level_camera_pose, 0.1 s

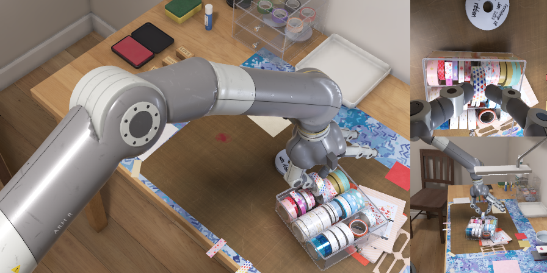R 240 1055 679, 18 98 4, 85 -18 50, 12, tips 0 -18 175, 30 123 159, 0 18 178, -30 124 157. Camera 1170, 1 80 60, 100 -1 0
R560764420518598504585482550012t500500500i500500500m500500500r500500500

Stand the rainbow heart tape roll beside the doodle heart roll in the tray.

R561764420518598504585482550000t500504498i500502498m500495499
